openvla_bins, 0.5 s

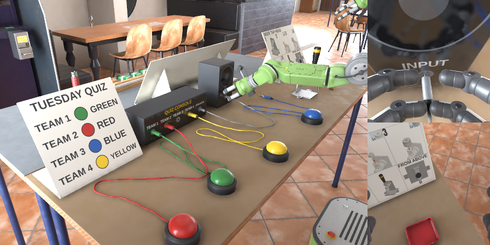R 892 -583 1609, -29 35 89, 91 -18 37, 126, tips 18 -74 147, 18 74 147, -18 74 147, -18 -74 147. L 212 -124 1363, -52 30 80, 75 -29 59, 18, tips 18 17 131, 18 -17 130, -18 -9 129, -18 9 130. Base. Camera 546, 0 -90 -44

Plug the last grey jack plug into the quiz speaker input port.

128 128 128 128 128 128 255 128 128 128 128 128 128 128 128 128 128 128 128 128 128 128 128 128 128 35 128 127 128 128 128 128 128 113 134 128 144 134 128 128 128
